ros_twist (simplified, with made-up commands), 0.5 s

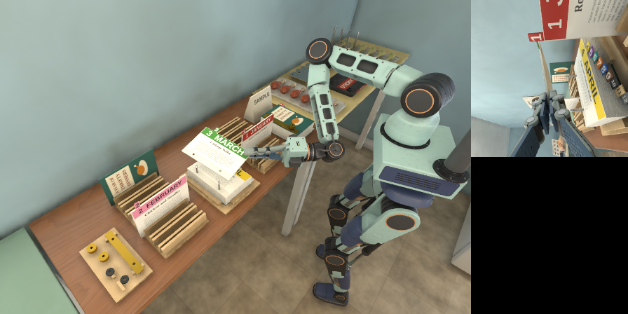R 491 210 129, 91 41 1, 9 -17 -98, 3. Base. Camera 317 851 744, 24 -68 -69, -94 -35 2

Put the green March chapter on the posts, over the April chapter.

twist: {linear: {x: -0.025, y: 0.036, z: -0.070}, angular: {x: 0.31, y: 0.13, z: -0.24}}
gripper: {position: 0.000}
cmd_vel: {linear: {x: 0.000, y: 0.000}, angular: {z: 0.000}}
